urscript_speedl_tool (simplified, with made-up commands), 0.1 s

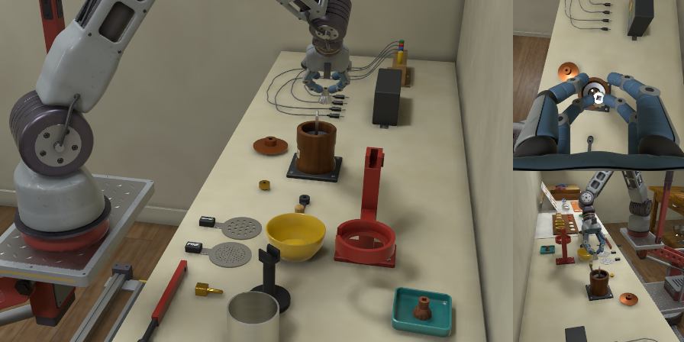R 159 564 1503, 5 78 63, 100 0 -9, 26, tips 19 -21 147, 18 21 147, -18 14 145, -18 -14 145. Camera 1619, 0 47 88, 100 0 0

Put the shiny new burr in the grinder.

speedl(in_tool([-0.029, -0.020, 0.085, 0.08, -0.01, -0.16]), a=5)
rq_move(203)
set_thumb([0.000, 0.000, 0.000])
set_index([0.000, 0.000, 0.000])
set_middle([0.000, 0.000, 0.000])
set_ring([0.000, 0.000, 0.000])
